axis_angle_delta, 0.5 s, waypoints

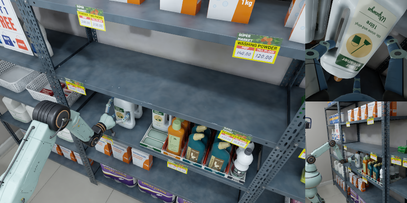R 708 2 138, 99 -12 -4, 12 99 7, 135, tips 0 -63 145, 70 40 147, -70 45 144. Base. Camera -35 -556 1071, 66 30 -69, 42 -91 0

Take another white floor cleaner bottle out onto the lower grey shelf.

position: -1.1 0.2 0.0; gripper: 12.6; thumb: 0.0 0.0 0.0; index: 0.0 0.0 0.0; middle: 0.9 -0.7 0.5
base: 0.0 0.0 0.0
